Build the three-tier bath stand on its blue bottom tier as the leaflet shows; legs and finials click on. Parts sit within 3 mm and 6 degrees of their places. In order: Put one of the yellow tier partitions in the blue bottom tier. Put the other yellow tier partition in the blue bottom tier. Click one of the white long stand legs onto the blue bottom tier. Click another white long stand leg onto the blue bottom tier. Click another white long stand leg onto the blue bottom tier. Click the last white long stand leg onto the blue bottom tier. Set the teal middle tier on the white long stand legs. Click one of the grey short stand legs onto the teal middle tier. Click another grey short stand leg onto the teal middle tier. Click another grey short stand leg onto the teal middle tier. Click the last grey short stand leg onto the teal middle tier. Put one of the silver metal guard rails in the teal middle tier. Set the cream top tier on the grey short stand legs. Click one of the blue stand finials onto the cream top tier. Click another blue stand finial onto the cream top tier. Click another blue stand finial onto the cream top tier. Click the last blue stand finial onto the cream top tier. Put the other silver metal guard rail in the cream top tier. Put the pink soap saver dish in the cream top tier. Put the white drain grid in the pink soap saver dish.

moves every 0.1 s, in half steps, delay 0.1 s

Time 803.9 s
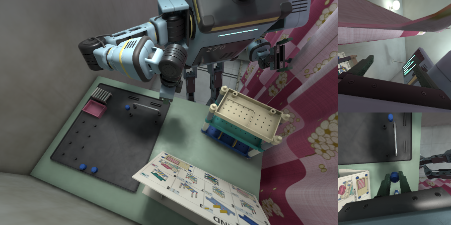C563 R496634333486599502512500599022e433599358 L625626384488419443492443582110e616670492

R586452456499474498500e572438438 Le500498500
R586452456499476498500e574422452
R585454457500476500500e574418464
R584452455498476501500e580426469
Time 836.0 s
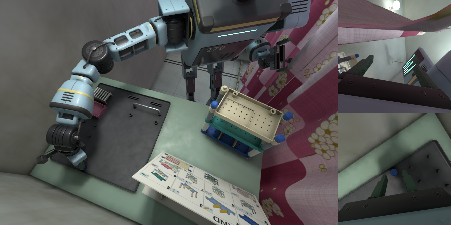C563 R397671276479594474422500563041e428609364 L625626384488419443492443582110e616670492

R497504497
hold
R500500500
hold
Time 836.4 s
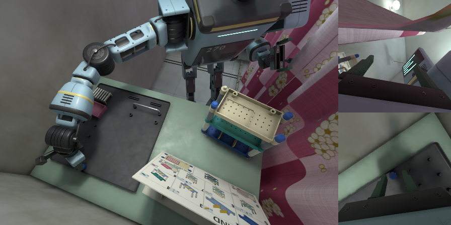C563 R396672275478594473422500563041e428609364 L625626384488419443492443582110e616670492

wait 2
R509504497
R515506495
R511510496
R502514499
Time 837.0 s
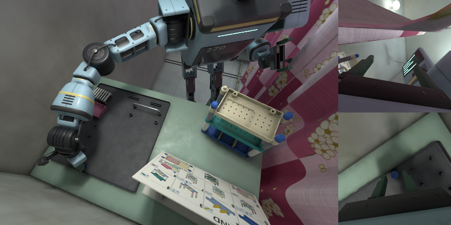C563 R398673274478594473422500563041e428609364 L625626384488419443492443582110e616670492

R500522500
R500528500
R502526499
R500518500
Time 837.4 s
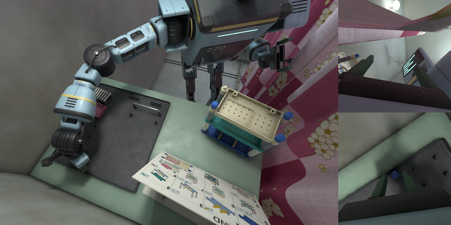C563 R398678275478594473423500563041e429611363 L625626384488419443492443582110e616670492

R500510500
hold
hold
hold
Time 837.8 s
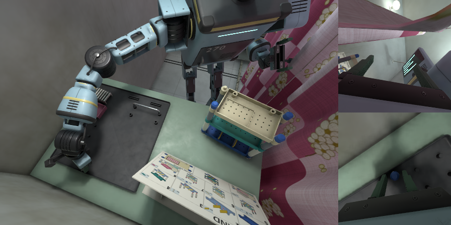C563 R399680274479594473423500563041e429612363 L625626384488419443492443582110e616670492

R500498500500498500460
R500500500500498500460
R500500500500500500462
hold
hold
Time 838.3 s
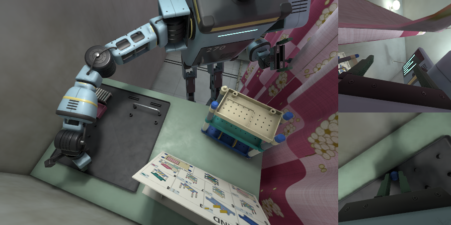C563 R399680274479594473422500563022e429612363 L625626384488419443492443582110e616670492

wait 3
R500486500
R505472503
R520460510
R541454516
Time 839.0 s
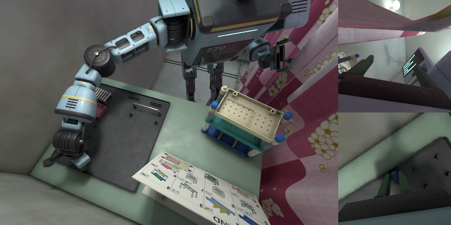C563 R399676275479594473422500563022e427610365 L625626384488419443492443582110e616670492

R566454526502498499500
R586458534
R595460538
R598460539501498497500
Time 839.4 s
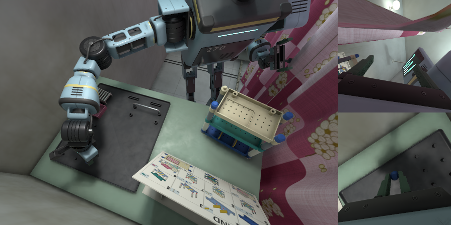C563 R414665281478594473422499562022e423608375 L625626384488419443492443582110e616670492

R598460539
R596460539
R598460539501498497500
R598460539
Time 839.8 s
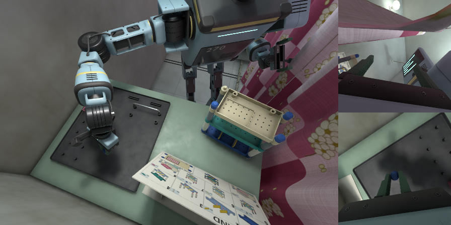C563 R435656290479594473421500561022e421608379 L625626384488419443492443582110e616670492

R598458539
R598458541502498499500e505486484
R598460541e509482478
R598458539502498499500e511478471
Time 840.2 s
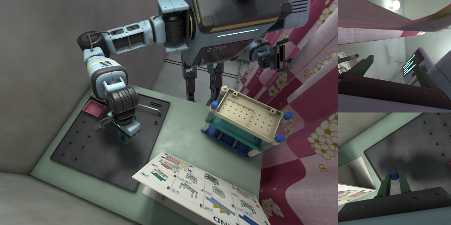C563 R455647299479594472420500560022e422605376 L625626384488419443492443582110e616670492

R598460539502498499500e518474465 Le500500500
R598458539e523472461
R598458539502498499500e527468455
R598458539
